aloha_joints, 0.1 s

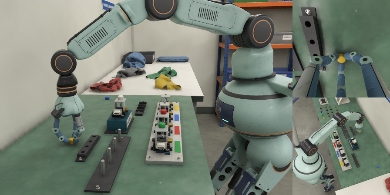R joints -9 62 55 -1 55 54, 635 106 16, -1 1 -100, 71 -70 -1, 16, tips 0 -15 146, 14 8 146, -14 9 146. Torso joints 278. Base. Camera 502 892 364, -14 -95 -27, -99 15 -2
[-0.156, 1.085, 0.961, -0.018, 0.966, 0.941, 0.11, 0.000, -0.015, 0.146, 0.014, 0.008, 0.146, -0.014, 0.009, 0.146, 0.278, 0.000, 0.000, 0.000]

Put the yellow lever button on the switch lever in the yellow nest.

[-0.153, 1.022, 1.016, -0.017, 0.975, 0.937, 0.01, 0.000, -0.004, 0.140, 0.000, 0.000, 0.137, 0.000, 0.000, 0.137, 0.278, 0.000, 0.000, 0.000]
